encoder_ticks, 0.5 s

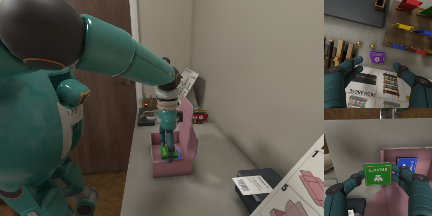R joints 100 57 -97 96 100 -69 -36, 483 -184 114, 0 0 -100, -3 100 0, 55, tips 0 -36 145, 12 36 147, -12 36 146. L joints 77 66 -74 44 97 -82 -87, 548 526 104, -1 1 -100, -16 99 1, 68, tips 0 43 146, 12 -42 147, -12 -42 146. Torso joints 481. Base. Camera 430 -646 425, 8 94 -33, 100 -9 -2
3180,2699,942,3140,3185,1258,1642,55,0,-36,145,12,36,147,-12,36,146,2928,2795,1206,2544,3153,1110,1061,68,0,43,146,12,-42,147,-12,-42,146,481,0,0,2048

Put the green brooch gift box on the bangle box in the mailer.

3184,2491,953,3001,3187,1255,1726,40,0,-25,143,12,26,145,-12,26,145,2928,2796,1206,2546,3153,1110,1062,68,0,43,146,12,-42,147,-12,-42,147,481,0,0,2048
